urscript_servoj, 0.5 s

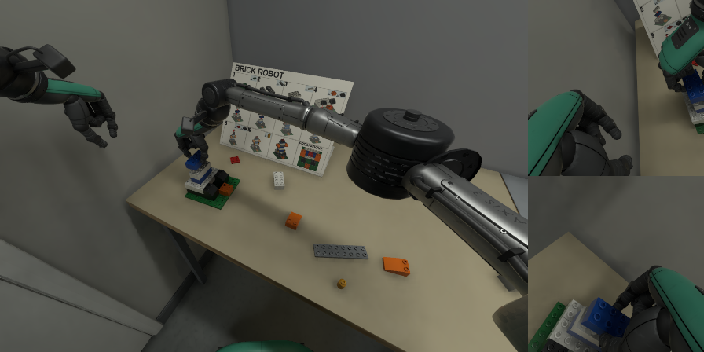R joints 90 -2 -87 52 93 -53 -16, 569 171 119, -1 0 -100, 40 92 0, 14, tips 15 26 124, 15 67 125, 7 44 63, -10 43 56, -22 42 51. L joints 82 78 -60 115 75 -74 31, 495 315 243, 1 0 -100, -100 9 -1, 11, tips 15 -28 124, 15 -65 125, 7 -43 74, -10 -40 66, -21 -39 60. Torso joints 278. Base. Head -2 40. Camera 124 -3 485, 71 -3 -71, -4 -100 0
servoj([1.5638, -0.0415, -1.5177, 0.9011, 1.6317, -0.9278, -0.2778]) # right
rq_move(217) # right
set_thumb([0.015, 0.026, 0.124]) # right
set_index([0.015, 0.067, 0.125]) # right
set_middle([0.007, 0.044, 0.063]) # right
set_ring([-0.010, 0.043, 0.056]) # right
set_little([-0.022, 0.042, 0.051]) # right
servoj([1.4266, 1.3682, -1.0492, 2.0038, 1.3168, -1.2936, 0.5451]) # left
rq_move(225) # left
set_thumb([0.015, -0.028, 0.124]) # left
set_index([0.015, -0.065, 0.125]) # left
set_middle([0.007, -0.043, 0.074]) # left
set_ring([-0.010, -0.040, 0.066]) # left
set_little([-0.021, -0.039, 0.060]) # left
set_torso([0.278])
set_base([0.000, 0.000, 0.0000])
set_head([-0.0369, 0.6943])

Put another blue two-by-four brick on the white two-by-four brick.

servoj([1.5433, -0.0465, -1.5188, 0.8849, 1.6255, -0.9156, -0.2942]) # right
rq_move(255) # right
set_thumb([0.017, 0.051, 0.116]) # right
set_index([0.018, 0.043, 0.117]) # right
set_little([-0.022, 0.042, 0.050]) # right
servoj([1.4264, 1.3690, -1.0491, 2.0039, 1.3173, -1.2931, 0.5447]) # left
rq_move(226) # left
set_middle([0.006, -0.043, 0.075]) # left
set_ring([-0.010, -0.041, 0.066]) # left
set_little([-0.021, -0.039, 0.059]) # left
